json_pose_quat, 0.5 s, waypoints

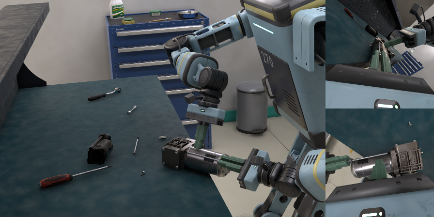R 373 83 86, 32 30 -90, 71 -70 2, 0. L 318 178 68, 70 -71 2, -63 -61 49, 8. Base. Camera 655 1385 697, -13 -93 -34, -99 15 -5
{"right": {"position": [0.373, 0.083, 0.086], "rotation": [0.079, -0.898, -0.378, -0.211], "gripper": 0.000}, "left": {"position": [0.318, 0.178, 0.068], "rotation": [0.430, 0.694, -0.098, 0.569], "gripper": 0.008}, "base": [0.000, 0.000, 0.000]}

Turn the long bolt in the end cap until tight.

{"right": {"position": [0.373, 0.082, 0.075], "rotation": [0.076, -0.900, -0.378, -0.205]}, "left": {"position": [0.321, 0.181, 0.065], "rotation": [0.594, 0.689, 0.139, 0.392], "gripper": 0.000}}
